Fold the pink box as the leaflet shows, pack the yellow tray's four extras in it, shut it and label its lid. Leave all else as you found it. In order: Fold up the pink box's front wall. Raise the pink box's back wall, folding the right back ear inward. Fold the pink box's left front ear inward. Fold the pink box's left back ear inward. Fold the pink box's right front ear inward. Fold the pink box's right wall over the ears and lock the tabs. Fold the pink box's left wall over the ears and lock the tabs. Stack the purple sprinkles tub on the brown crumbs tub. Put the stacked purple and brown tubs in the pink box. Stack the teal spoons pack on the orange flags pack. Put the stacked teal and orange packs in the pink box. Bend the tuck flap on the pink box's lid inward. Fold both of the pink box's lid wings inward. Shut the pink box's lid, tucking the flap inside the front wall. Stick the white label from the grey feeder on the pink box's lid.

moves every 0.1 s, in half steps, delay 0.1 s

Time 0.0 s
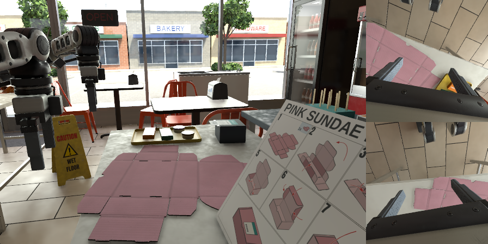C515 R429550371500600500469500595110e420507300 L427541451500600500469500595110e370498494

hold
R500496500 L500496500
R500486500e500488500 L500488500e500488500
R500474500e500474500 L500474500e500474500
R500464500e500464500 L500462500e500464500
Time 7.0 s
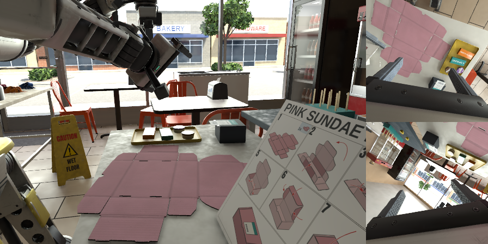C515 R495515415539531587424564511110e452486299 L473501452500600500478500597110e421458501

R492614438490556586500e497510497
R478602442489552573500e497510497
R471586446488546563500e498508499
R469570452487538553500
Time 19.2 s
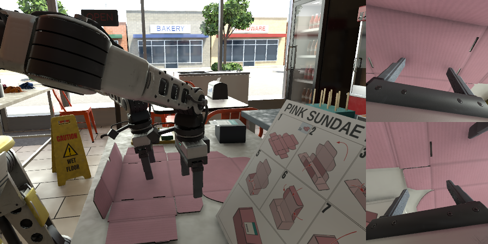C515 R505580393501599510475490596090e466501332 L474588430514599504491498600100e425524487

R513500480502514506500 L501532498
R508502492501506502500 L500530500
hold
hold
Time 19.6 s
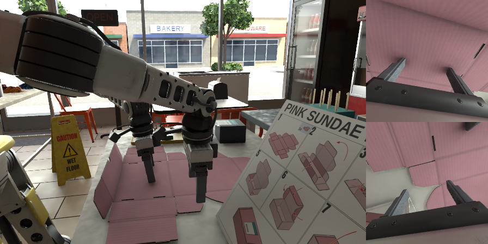C515 R508580389499599512486488598090e465502330 L474589430514599502485500599100e424526486

L498530501500502500500
hold
hold
hold
R504504501
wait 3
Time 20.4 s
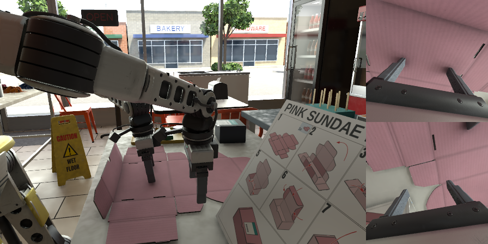C515 R508580389499599512486488598090e465502330 L474589430514599502485500599100e424526486

R503526503496500501500
R503550505494500500500
R502550506494500500500
R502536506496500499500
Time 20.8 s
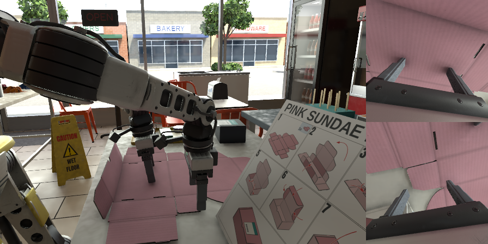C515 R508586390499600509486491599090e465505333 L474589430514599502485500599100e424526486

R502520514
R500508523498500501500
R500504523
R500500516
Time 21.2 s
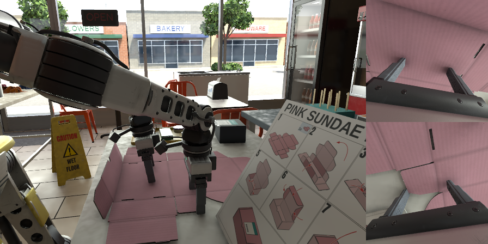C515 R508590392500600506486494599091e465507338 L474589430514599502485500599100e424526486

R500492516
R498484517
R499476519e503482495
R497472521e503480495
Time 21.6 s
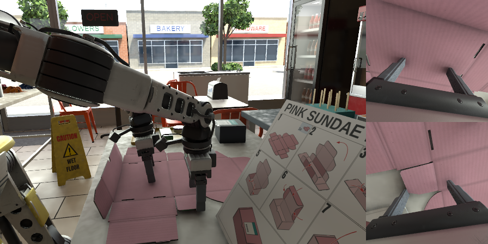C515 R508587392500600505486495599092e465506338 L474589430514599502485500599100e424526486

R496470524507500502500e503484495
R497470526509500502500e502486493
R496470530511500503500e503486495
R495474526516500504489e500492485
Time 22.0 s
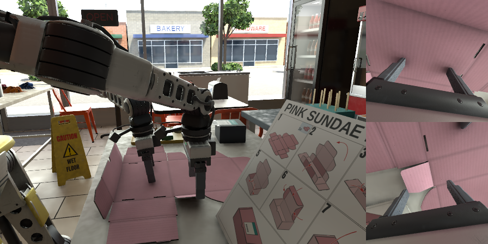C515 R507580395500600507486494599091e466502338 L474589430514599502485500599099e424526486

R499486496528498505500
R503504464541498508484
R508522444546500508500
R509532450545500507490
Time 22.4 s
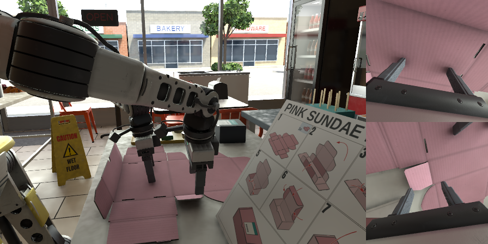C515 R507578391496596528486472595066e464503327 L474589430514599502485500599099e424526486

R510534466535500505500
R507532486523500502494
R502522506511500501500
R500512516502502501496
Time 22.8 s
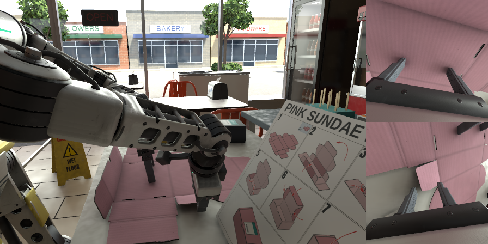C515 R509585385493587549487451586050e458511318 L474589430514599502485500599099e424526486

R500502529
R497496536498500501492
R497488542487498499500
R494488547472498497488e528466544
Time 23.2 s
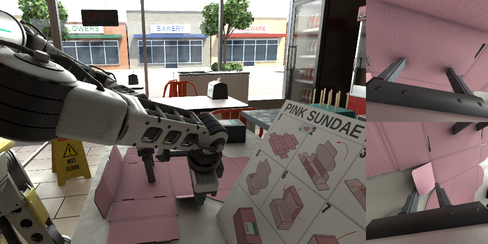C515 R508584390494588548487452587038e459512321 L474589430514599502485500599099e424526486

R494490541459500494500
R498492530450502493489
R492490515448500493500
R486486504453500494496
